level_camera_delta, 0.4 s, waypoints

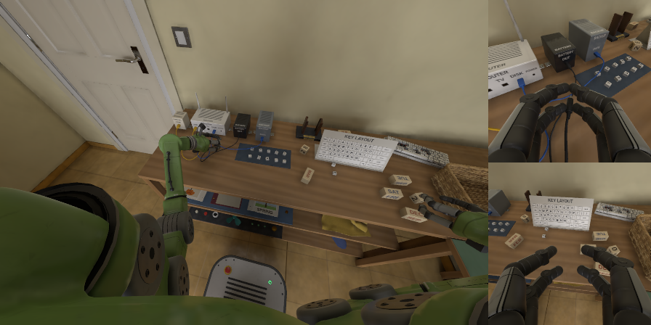R 577 472 196, 8 60 79, 100 0 -10, 36, tips 18 -26 147, 18 26 147, -18 20 147, -18 -19 147. L -136 594 573, 57 56 60, 73 -1 -68, 0, tips 18 5 146, 18 -8 146, -18 -12 147, -18 12 147. Base. Camera 706, 0 80 60, 100 0 0

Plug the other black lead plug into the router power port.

R500500500500500500499t500500500i500500500m500500500r500500500 L508514547503449500500t500497499i500503499m500507497r500493497 B500500500
